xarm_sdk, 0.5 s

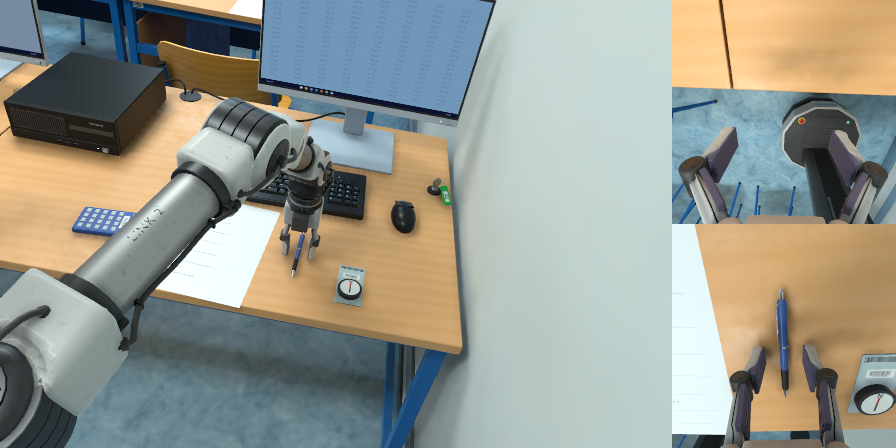R 672 -425 779, 0 0 -100, 0 -100 0, 42. L 492 279 870, 0 0 -100, 0 -100 0, 96. Camera -113 -499 1543, 76 0 -65, 12 -98 14
right.set_servo_cartesian([672.1, -425.5, 778.8, -179.9, 0.1, 0.1])
right.set_gripper_position(373)
left.set_servo_cartesian([492.4, 279.3, 870.2, -179.9, 0.0, 0.0])
left.set_gripper_position(850)

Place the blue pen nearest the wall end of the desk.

right.set_servo_cartesian([672.1, -425.3, 778.7, -179.8, -0.1, 0.2])
right.set_gripper_position(1)
left.set_servo_cartesian([492.2, 279.3, 870.3, -179.9, 0.0, 0.0])
